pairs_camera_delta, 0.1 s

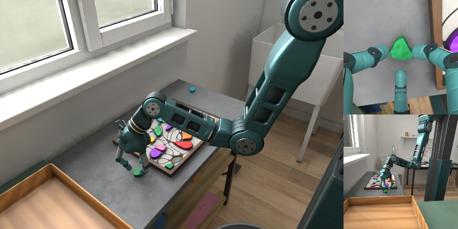R -113 168 839, 1 81 58, 99 -10 12, 37, tips 0 -27 153, 23 13 153, -23 13 153. Base. Camera 1447, -1 -81 -58

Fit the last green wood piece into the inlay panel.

position x=+0 y=+7 z=+5 rotation rx=+0.0 ry=-0.1 rz=+0.0 grip=+1 index index_x=+0 index_y=+0 index_z=+0 middle middle_x=+0 middle_y=+0 middle_z=+0 | base forward=+0 left=+0 turn_left=+0.0
